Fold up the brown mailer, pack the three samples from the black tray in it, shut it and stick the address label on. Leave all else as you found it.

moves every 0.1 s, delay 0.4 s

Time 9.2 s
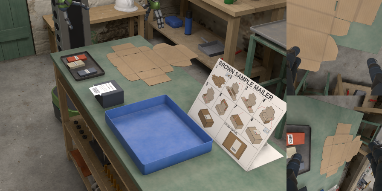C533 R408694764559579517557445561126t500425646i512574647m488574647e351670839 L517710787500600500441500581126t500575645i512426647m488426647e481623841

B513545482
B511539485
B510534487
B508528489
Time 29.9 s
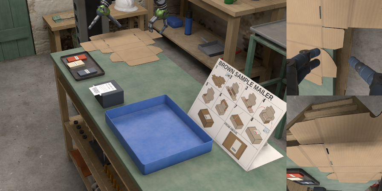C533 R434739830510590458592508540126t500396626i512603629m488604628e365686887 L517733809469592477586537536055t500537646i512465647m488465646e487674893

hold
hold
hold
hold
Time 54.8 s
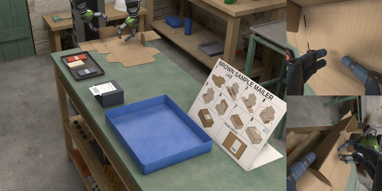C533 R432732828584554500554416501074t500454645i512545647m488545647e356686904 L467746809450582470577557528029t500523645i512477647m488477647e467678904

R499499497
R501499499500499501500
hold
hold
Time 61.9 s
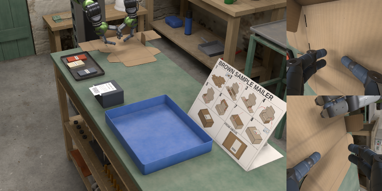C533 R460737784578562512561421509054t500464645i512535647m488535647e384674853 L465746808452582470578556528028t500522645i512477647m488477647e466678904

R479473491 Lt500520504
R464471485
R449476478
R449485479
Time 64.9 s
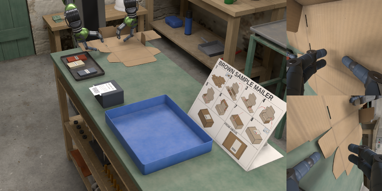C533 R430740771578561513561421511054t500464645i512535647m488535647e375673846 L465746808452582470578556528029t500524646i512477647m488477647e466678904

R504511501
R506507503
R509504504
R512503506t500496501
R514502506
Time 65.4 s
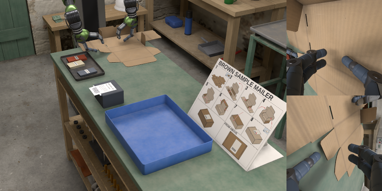C533 R431743771578561513561421511054t500464645i512535647m488535647e375672846 L465746808452582469577556529029t500524646i512477647m488477647e466678905

R511500505t500494501
R507498504t500494501 Lt500524503
R503494502t500493501
R502491502
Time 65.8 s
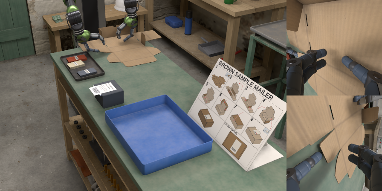C533 R433744772578562513561421511051t500467645i512535647m488535647e376672846 L465746808452582469577557529029t500523646i512477647m488477647e466678905

R502487502
R503484502t500501500
R506481502t500503500 Lt500525503
R508481503
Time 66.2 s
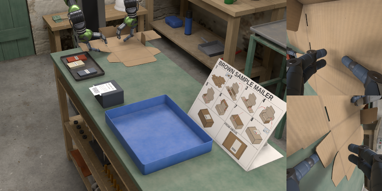C533 R436743773578562513561421511054t500464646i512535647m488535647e377673847 L465746808452582469577557529029t500523646i512477647m488477647e466678905

R509483504t500503499
R508485504t500503499
R500488501t500503499
R492491496 Lt500526503
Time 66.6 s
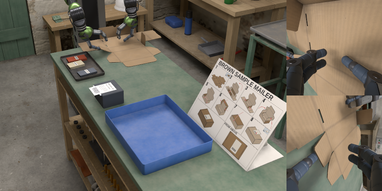C533 R436738774578562513561421511057t500461646i512535647m488535647e377674848 L465746808452582469577557529029t500523646i512477647m488477647e466678905

R484503493 Lt500526502
R482514492
R485527493
R490531495t500499500
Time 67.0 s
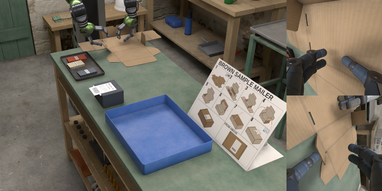C533 R439733775578562513561421511055t500463645i512535647m488535647e377674850 L465746808452582469577557529029t500523646i512477647m488477647e466678905

R502525501 Lt500526503
R513514506
R518505508 Lt500527503
R518499508
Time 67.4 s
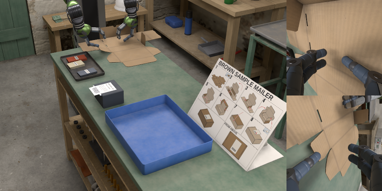C533 R433736772578561513560421511053t500464645i512535647m488535647e375674848 L465746808452582469577557529029t500523645i512477647m488477647e466678905

R516490508
R517482508
R523475510
R529473513
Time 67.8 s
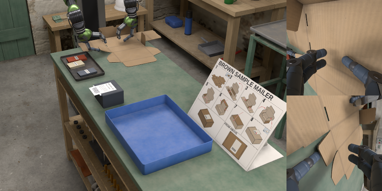C533 R436742773578561513560421511054t500464645i512535647m488535647e377673847 L465746808452582469577557529029t500524645i512477647m488477647e466678905

R536479516t500501501
R540489518
R541503518
R538513517
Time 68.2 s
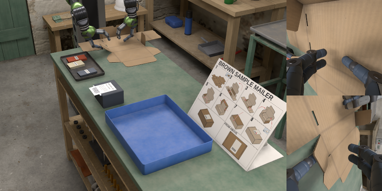C533 R441738776578562513561421511055t500463645i512535647m488535647e378674850 L465746808452582469577557529029t500524645i512477647m488477647e466678905

R530522514t500502500
R522525511
R514522507
R508515504
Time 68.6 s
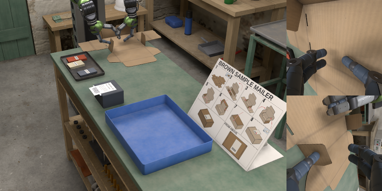C533 R453733781578562513561421511056t500462646i512535647m488535647e382675852 L465746808452582469577557529029t500524645i512477647m488477647e466678905

R502503500t500500499
R496493499
R487481494t500496500
R474472488t500497500
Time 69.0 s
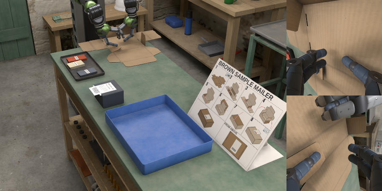C533 R462740785578562513561421511054t500464646i512535647m488535647e386673852 L465746808452582469577557529029t500524645i512477647m488477647e466678905

R457472480t500497501
R446479476
R456489481t500499500
R475495489t500501500
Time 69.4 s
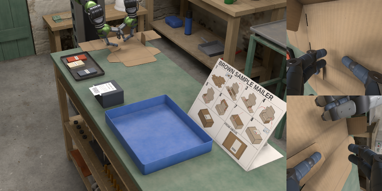C533 R461739785578562513561421511053t500465645i512535647m488535647e385674852 L465746808452582469577557529029t500523645i512477647m488477647e466678905

hold
Lt500526503
hold
hold
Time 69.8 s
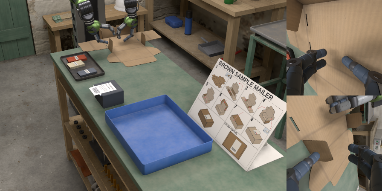C533 R446731778578561513560421511055t500462646i512535647m488535647e379675851 L465746808452582469577557529029t500524645i512477647m488477647e466678905

hold
R502489502496496511500t500504500i500496500m500496500
R505479503491492521500t500512500i500488500m500488500
R508477502487490530500t500512500i500488500m500488500
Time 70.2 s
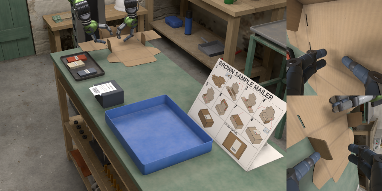C533 R444731777578561513561421511054t500463646i512535647m488535647e379675851 L465746808452582469577557529029t500523645i512477647m488477647e466678905

R509486501485490532500t500512500i500488500m500488500
R510500499483490533500t500507498i500494499m500494499
R509512497482491532500t500503500i500497500m500497500
R508518497484492527500t500508497i500494498m500494498
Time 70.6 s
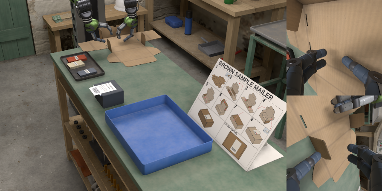C533 R444728777571569513567428516048t500467646i512532647m488532647e381674851 L465746808452582469577557529029t500524645i512477647m488477647e466678905

R507517496487494521500t500514495i500489496m500489496
R504512498492496513500t500502500i500498500m500498500
Rt500495502i500503501m500503501
Lt500526504
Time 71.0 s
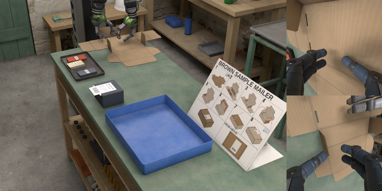C533 R446727777540592505585461535025t500478645i512521646m488521646e390672852 L465746808452582469577557529029t500523645i512477647m488477647e466678905

R500500500499500500500
hold
hold
Lt500526503
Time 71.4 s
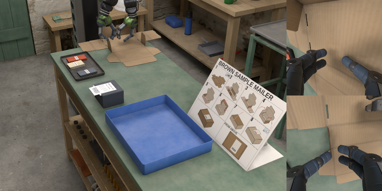C533 R447732776522597495588482544015t500484644i512517645m488517645e395670852 L465746808452582469577557529029t500523645i512477647m488477647e466678905

R500506500t500504500i500496500m500496500 L498513505
R500515500 L498515505
R499521500t500504500 L498516505
R499521500t500504500i500496500m500496500 Lt500527503
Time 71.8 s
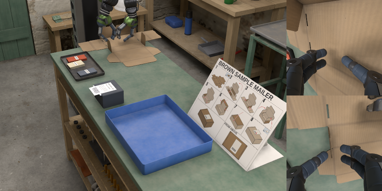C533 R448732776522597494588483544023t500479645i512520646m488520646e395670853 L465746808452582469577557529029t500523646i512477647m488477647e466678905

R500516499t500504500m500496500 Lt500528503
Rt500504500i500496500 L497515504t500529503
Rt500504500i500496500m500496500 Lt500530503
R500501500t500504500m500496500 Lt500531503
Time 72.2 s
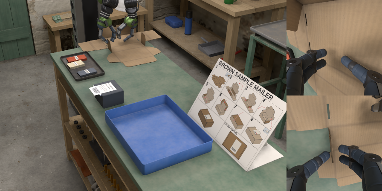C533 R447736776522597494588483544016t500483645i512516646m488516646e396670853 L466746808452582469577557529027t500522645i512477647m488477647e466678905

Rt500504500i500496500
Rt500504500i500496500m500496500 Lt500532503
Rt500504500m500496500 Lt500533503
Rt500504500i500496500m500496500
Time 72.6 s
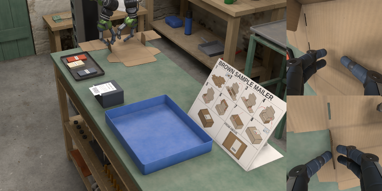C533 R447739776522597494588483544007t500487645i512512646m488512646e396670852 L466746808452582469577557529026t500521645i512477647m488477647e466678905

Rt500501500i500499500m500500499
Rt500505497i500497498m500497498 Lt500534502
R501501500t500509495i500494497m500494497
Rt500511494i500492496m500491496 Lt500535502
R500499502
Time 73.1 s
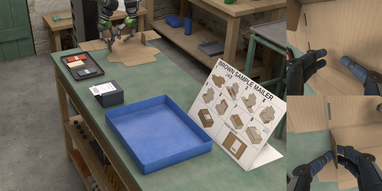C533 R447739776522597494588483544000t500491646i512509647m488509647e396670852 L466746808452582469577557529027t500521645i512477647m488477647e466678904

R498496505i500492497m500492497
R496493509501500501500t500509496
R494492513502500501500
R493492517
R492493520502500501500
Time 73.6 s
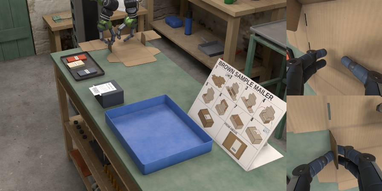C533 R447739776522597494588483544000t500493644i512508646m488508646e396670852 L465746808452582469577557530027t500522644i512477647m488477647e466678904

R491495522502500501500
R490498522503500501500
R490501522
R490505522503500501500 Lt500535502
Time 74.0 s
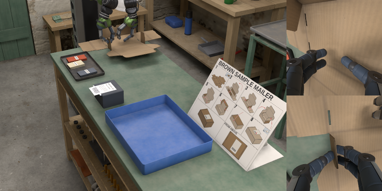C533 R446737780521598495588483544000t500493645i512508646m488508646e394672855 L465746808452582469577557530027t500522644i512477647m488477647e466678905

R491508522
R491511521503500502500
R491513520
R492515518503500501500i500491495
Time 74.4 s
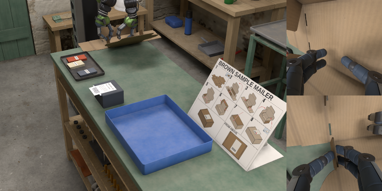C533 R443736786521598497589483543000t500493644i512508646m488508646e390676860 L465746808452582469577557530028t500522644i512477647m488477647e466678905

R494520515 Lt500534503
R496526510
R498530505
R499532501501500501500 Lt500533503
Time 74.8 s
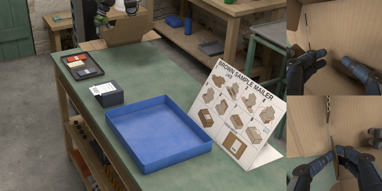C533 R440738792520598499589483543000t500493644i512509647m488508646e387678864 L465746808452582469577557529028t500523644i512477647m488477647e466678904

R500527499t500507498i500490496
R501519498
hold
Rt500508497i500491497
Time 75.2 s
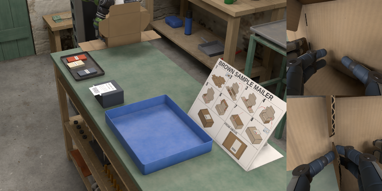C533 R438744797519598500589482543000t500494643i512509646m488508646e385679867 L465746808452582469577557529028t500523644i512477647m488477647e466678904

Lt500532503
hold
Rt500510496i500489496m500490496 L498511505t500537501i500495500m500495500
Rt500518490i500483492m500483492 L499491508t500547498i500487500m500487500
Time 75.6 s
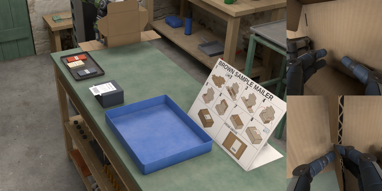C533 R438749796519598500589483542000t500495643i512509646m488509646e386679866 L465746808452582468577557529029t500523644i512477647m488477647e466678904

Rt500521488i500480491m500480491 L500468511t500553495i500480500m500480500
Rm500480490 L504447515
Rt500520488 L507436516
L516442526499494504500t500489502
L526459540499488506500t500474505
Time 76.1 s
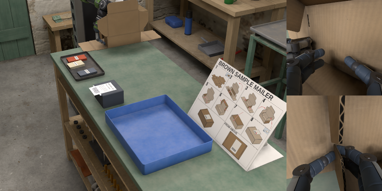C533 R438749796519598501589482542000t500495643i512510645m488509646e386679866 L464744809451582469577557529048t500536646i512470647m488470647e466678905

L536479553499481509500t500472505
R501510500 L542492559498478510500
L545500561498477511500t500492500
L545505561498476511500
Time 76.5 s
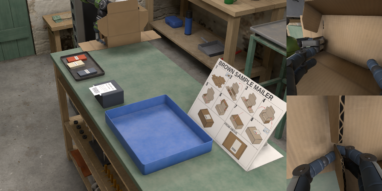C533 R438749796519598501589482542000t500496642i512510645m488509646e386679866 L468725815451581467575558532093t500568643i512457647m488457647e466681910

L544513557498477511500
L543524553498478511500
L541537545498481510500
L538548539498483509500
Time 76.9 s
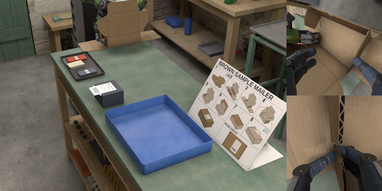C533 R438749796519598501589482542000t500496642i512510645m488509646e386679866 L482722834452574453558567547071t500545646i512457647m488457647e466685928

L537555535498484509500
L536558534498485509500
L536558533498485509500
L534558531496485508500
